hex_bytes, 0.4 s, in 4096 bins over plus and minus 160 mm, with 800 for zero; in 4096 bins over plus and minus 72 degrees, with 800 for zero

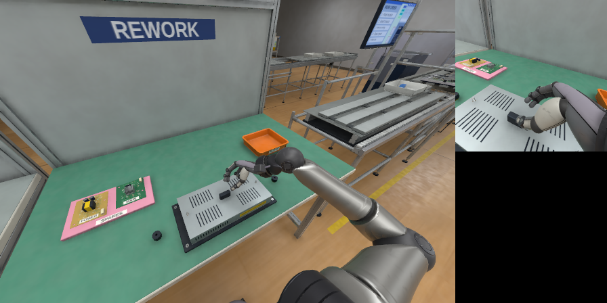R 8 396 321, -56 77 -30, -48 0 88, 27, tips 13 20 105, 20 59 105, 5 59 105, -9 34 56. Base. Camera 1307, 0 63 77, 100 0 0

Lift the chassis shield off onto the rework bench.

80E7FB8A1800800800ABA800800800800800800800800800800800800800800800
